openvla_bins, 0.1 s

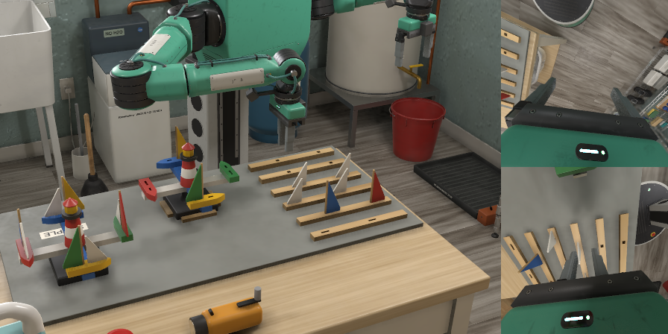R 89 -60 1873, -1 87 49, -41 -45 80, 28. L 465 -314 2111, -1 87 49, 78 -30 54, 110. Base. Camera 1833, 1 -88 -48

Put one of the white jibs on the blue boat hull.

141 135 132 126 128 129 66 128 128 128 128 128 128 255 128 128 128
